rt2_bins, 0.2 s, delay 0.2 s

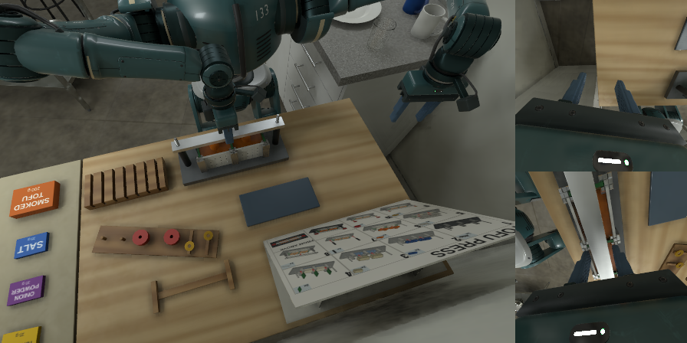R 295 -82 130, 0 0 -100, 100 -1 0, 40. L 409 351 182, 1 1 -100, -26 -97 -1, 54. Base. Camera 692 -110 669, -44 12 -89, 28 96 -1

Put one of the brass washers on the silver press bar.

0 159 112 133 128 128 165 175 128 128 128 128 128 128 131 128 128 128
